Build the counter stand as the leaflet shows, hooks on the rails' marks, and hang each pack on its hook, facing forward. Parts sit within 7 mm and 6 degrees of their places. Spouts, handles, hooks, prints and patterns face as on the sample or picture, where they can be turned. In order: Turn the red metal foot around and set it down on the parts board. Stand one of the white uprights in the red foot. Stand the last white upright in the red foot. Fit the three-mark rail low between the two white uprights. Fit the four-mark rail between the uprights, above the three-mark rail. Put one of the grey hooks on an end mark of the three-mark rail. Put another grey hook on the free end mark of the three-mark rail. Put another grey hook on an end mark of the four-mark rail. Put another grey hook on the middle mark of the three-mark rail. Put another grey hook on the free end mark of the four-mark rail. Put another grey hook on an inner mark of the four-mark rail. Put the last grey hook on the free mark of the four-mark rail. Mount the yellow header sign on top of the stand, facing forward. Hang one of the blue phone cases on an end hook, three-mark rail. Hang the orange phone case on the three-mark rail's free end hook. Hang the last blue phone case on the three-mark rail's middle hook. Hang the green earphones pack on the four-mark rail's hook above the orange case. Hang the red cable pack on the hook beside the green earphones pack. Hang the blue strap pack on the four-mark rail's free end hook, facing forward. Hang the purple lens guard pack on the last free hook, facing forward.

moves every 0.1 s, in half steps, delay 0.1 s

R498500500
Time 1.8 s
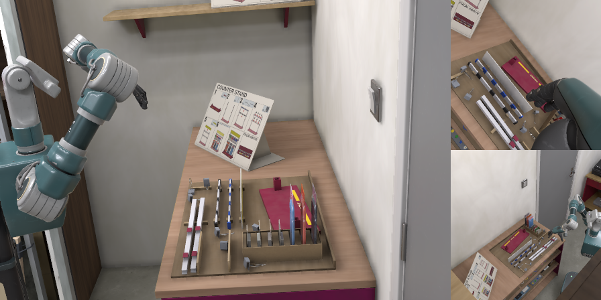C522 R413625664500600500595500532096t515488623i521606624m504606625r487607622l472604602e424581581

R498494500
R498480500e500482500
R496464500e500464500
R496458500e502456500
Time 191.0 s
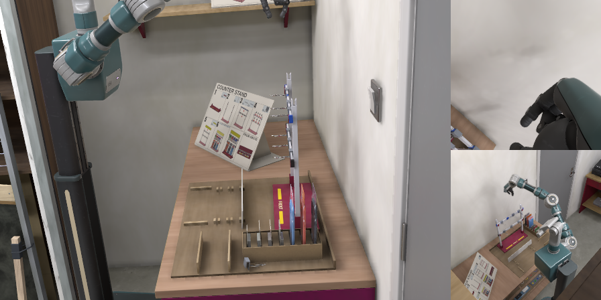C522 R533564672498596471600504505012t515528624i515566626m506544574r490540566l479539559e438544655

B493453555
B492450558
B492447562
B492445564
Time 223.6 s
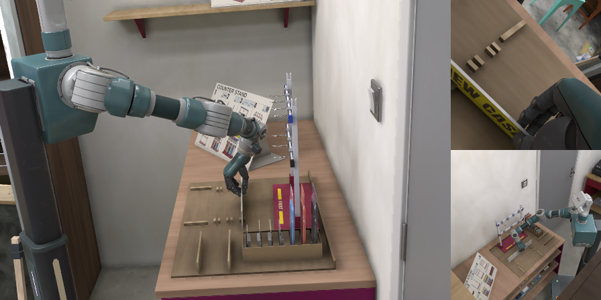C522 R498714685522597503404522485000t516541624i521556626m504554625r488550622l472551609e480626626

hold
R498496500
R498480500
R496460498500502498500
R486440499502510498500
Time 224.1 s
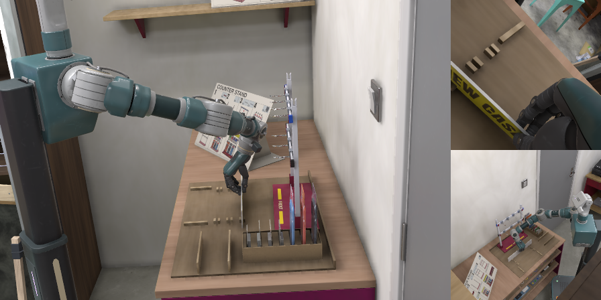C522 R498712685522597503404522485000t516541624i522556625m504554625r488550621l472551609e481626625

R470432499500518500500
R456434501500526502500e522466461
R444444500500534504500e518474458
R442452500500538504500
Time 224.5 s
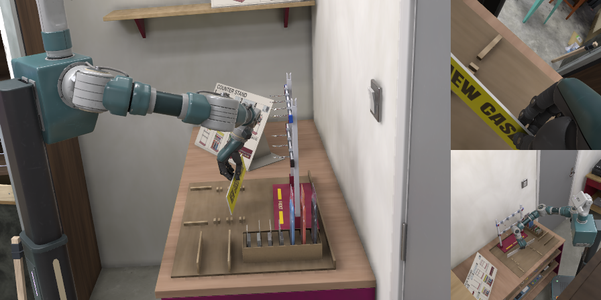C522 R492699685522597500403522500000t516541624i522556625m504553625r488550621l472551609e485620617

R443454498500538504500
R448452500500538504500
R452452499500538504500
R456454499500538504500
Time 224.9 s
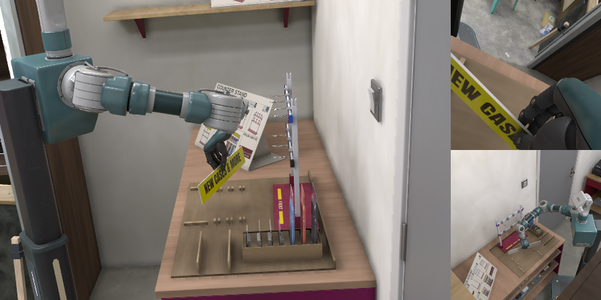C522 R481689684519598495406520527000t516541624i522556625m504553625r488550621l472551609e488616608

R460454498502538504500
R462454498502538504500e506478465
R466452498502538504500e506472465
R470452497500538504500
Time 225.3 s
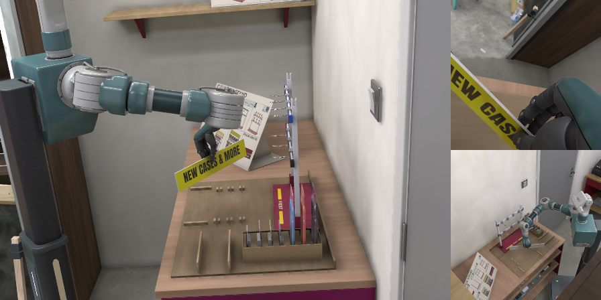C522 R473680684515598492416517551000t516541624i522556625m504553625r488550621l472551609e489612600

R474454497502538504500
R477454496502538502500
R480454498502538502500t500516493i498487495r500498499
R484452498502540502500
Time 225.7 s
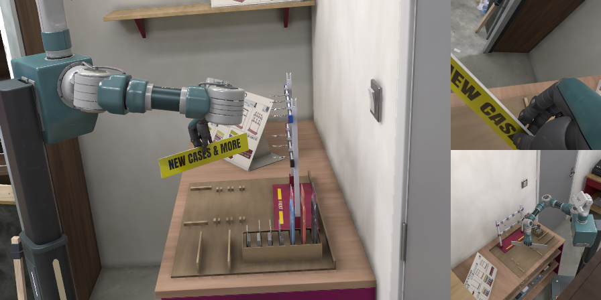C522 R468670683511599490433515573000t516541624i522556625m504553625r488550621l472551609e490607594

R488454497502538504500
R492452497502538502500
R494454497502538502500
R498454496504538502500
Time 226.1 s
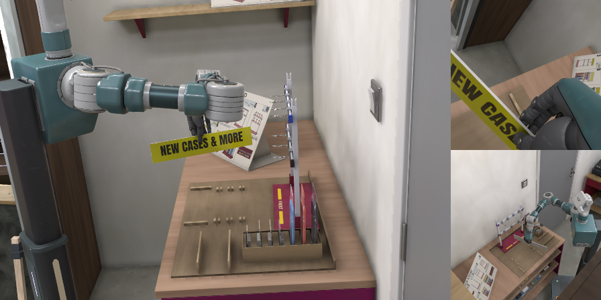C522 R466661682506599489455513589000t516541623i520556626m504553625r488550621l472551609e490603589

R502454496504538502500
R506454495502538500500
R508456495502536500500e498476482
R504472498502524500500e499484486
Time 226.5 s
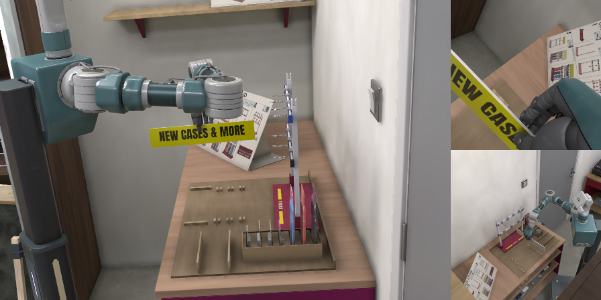C522 R467651682503599490481510598000t516541623i520556626m504553625r488550621l472551609e490599584

Re499490494
hold
hold
hold
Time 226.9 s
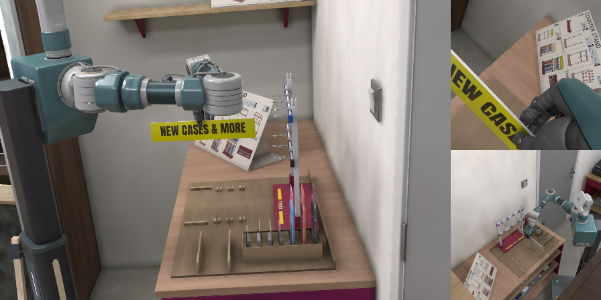C522 R468649681502600491488509599000t516541623i520556626m504553625r488550621l472551609e490596583

hold
Rt500515494
R494500501
hold
R496500500
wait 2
R504480498502516500500
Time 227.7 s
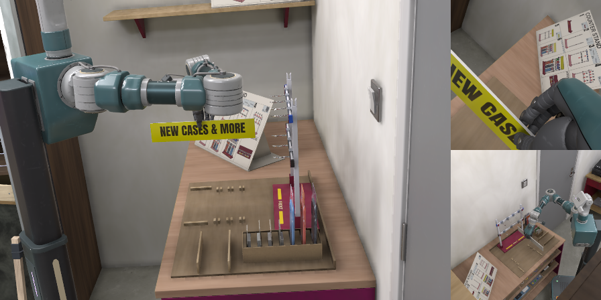C522 R467649681502600491488509599000t515541623i520556626m504553625r488550621l472551609e490596583

R514462497502530500500
R519452494504538500500
R522452496504538500500
R526452495504538500500
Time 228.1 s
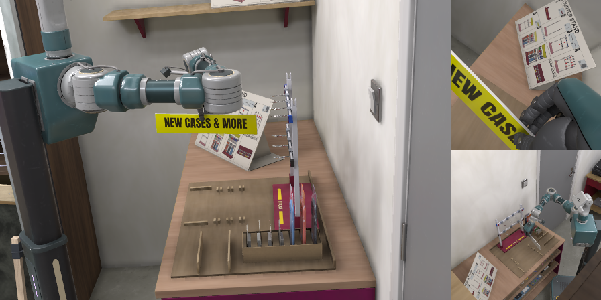C522 R471642680500600493509507599000t515541623i520556626m504553625r488550621l472551609e490594581

R530452495502538500500
R534452494502538500500
R536454494502538498500
R540454496504538498500t499515494i500486494
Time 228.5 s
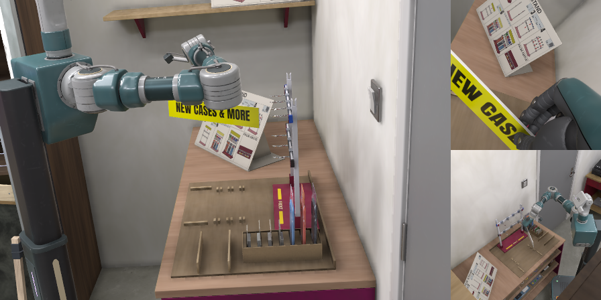C522 R478632679499600495536505593000t515541623i520556626m504553625r488550621l472551609e489590579

R544454495504538498500
R548454495502538498500
R550452495502538498500e499474506
R552452495502538496500
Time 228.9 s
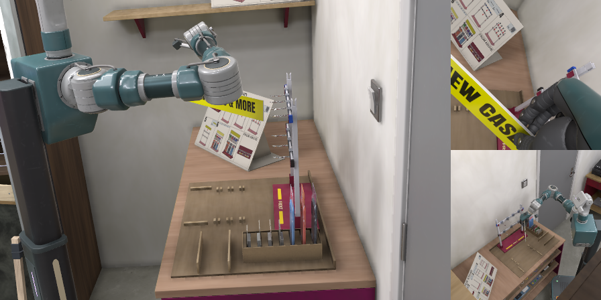C522 R488623679499600498560502580000t515541624i521555625m504553625r488550621l472551609e489587579

R558452494502538496500
R562454493502538498500
R566454493504538498500
R568452495502538496500
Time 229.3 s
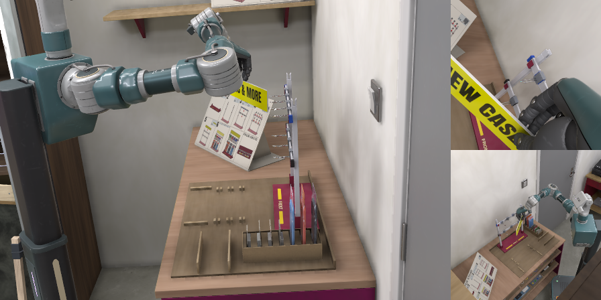C522 R501613677500600499580500561000t515541624i521555625m504553625r488550621l472551609e489582581

R570452495502538496500
R574452494502538496500
R578454494502538496500
R582452493502538496500e499472530
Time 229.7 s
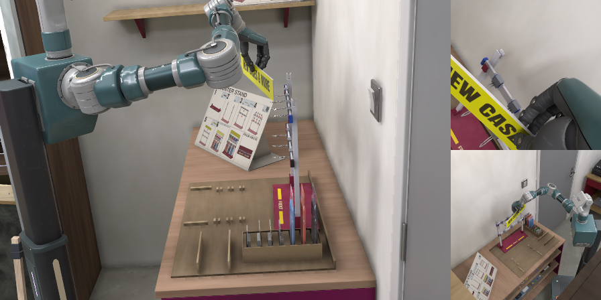C522 R517603676503600500593498537000t515541624i521555625m504553625r488550621l472551609e489578586

R582458493502536496500
R580474494500530496500
R572498496500520496500
R558516498500510496500
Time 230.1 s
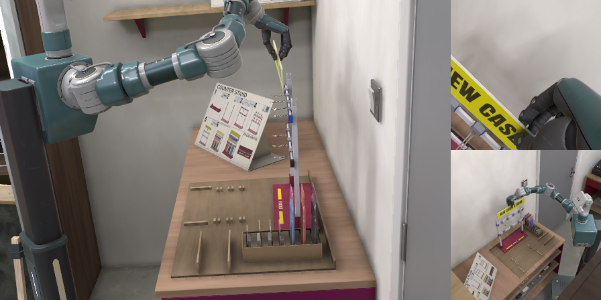C522 R535597675504600500599496514000t515541624i521555625m504553625r488550621l472551609e489573593

R538522496500504498500
R516514498
R502504500
hold
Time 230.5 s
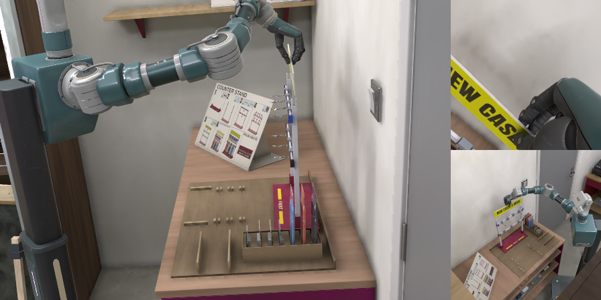C522 R543600674505600500599495511000t515541624i521555625m504553625r488550621l472551609e490575595

hold
hold
R496502502498500502500m501497499r500497498
R494504505497500506500
